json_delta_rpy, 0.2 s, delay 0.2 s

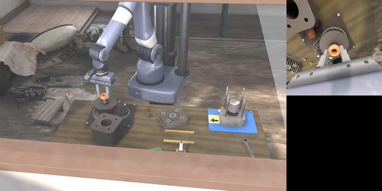R 393 -111 122, -1 0 -100, 0 -100 0, 37. Base. Camera 1474 539 961, -76 -32 -56, -37 93 -2

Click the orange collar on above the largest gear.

{"arm": {"position": {"x": 0.4, "y": 0.1, "z": -9.2}, "grip": 0.01}}
